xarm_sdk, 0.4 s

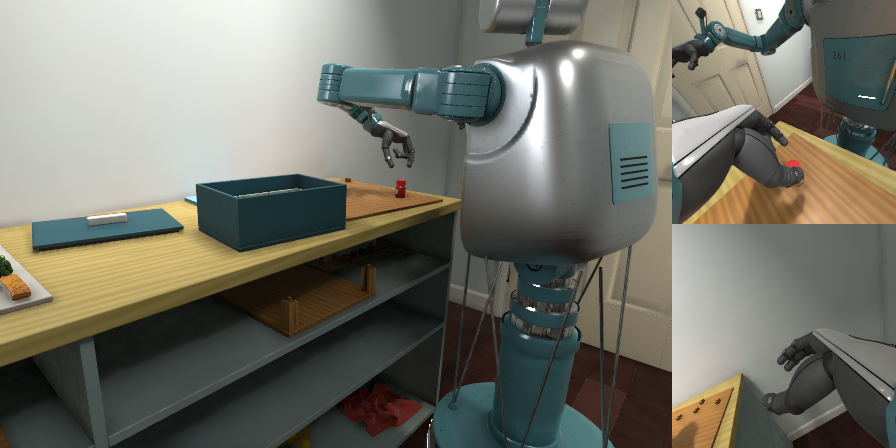R 536 -326 1012, 34 83 -44, 93 -37 0, 48, tips 15 15 124, 24 79 125, 6 78 125. L 448 61 910, -47 15 -87, 31 95 0, 25, tips 15 -19 124, 15 -74 125, 6 -44 74. Base. Camera -473 930 1068, 79 -55 -27, -57 -82 2
right.set_servo_cartesian([536.3, -326.0, 1012.3, 180.0, -64.2, 68.1])
right.set_gripper_position(428)
right.move_thumb(15.4, 15.2, 124.2)
right.move_index(23.9, 78.6, 125.4)
right.move_middle(6.4, 78.3, 125.1)
left.set_servo_cartesian([448.1, 61.1, 910.4, -179.9, -29.3, 162.0])
left.set_gripper_position(220)
left.move_thumb(15.0, -19.0, 124.4)
left.move_index(15.0, -73.9, 125.3)
left.move_middle(5.9, -43.7, 73.8)
base.move(0.0, 0.0, 0.0)

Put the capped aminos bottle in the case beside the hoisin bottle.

right.set_servo_cartesian([536.3, -326.0, 1011.8, 180.0, -64.2, 68.0])
right.set_gripper_position(426)
right.move_thumb(15.7, 14.4, 124.1)
right.move_middle(6.4, 78.5, 125.2)
left.set_servo_cartesian([446.4, 58.3, 894.2, -179.9, -29.9, 162.9])
left.set_gripper_position(231)
left.move_thumb(14.9, -18.2, 124.6)
left.move_index(14.6, -75.0, 125.4)
left.move_middle(5.9, -43.8, 73.8)
base.move(-0.1, -0.3, 0.0)
